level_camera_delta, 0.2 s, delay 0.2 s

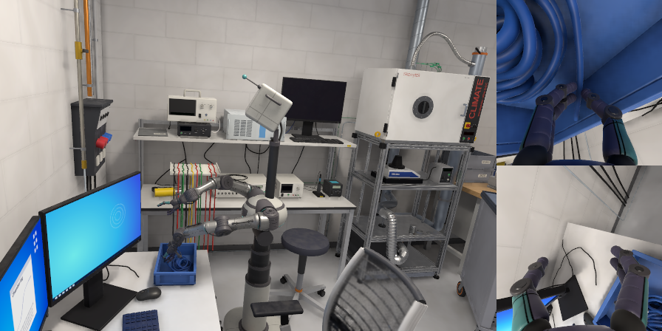R -395 726 1687, -83 56 9, 52 69 51, 70, tips 0 -41 96, 8 40 97, -8 40 97. L -353 963 1577, -41 91 7, -64 -24 -73, 4, tips 0 8 98, 8 -8 98, -8 -8 99. Camera 1756, 2 26 97, 100 -8 0

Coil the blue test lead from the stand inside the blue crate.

R500500500500500500501t500500500i500500500m500500500 L510498479505476493496t500490497i500509498m500510497
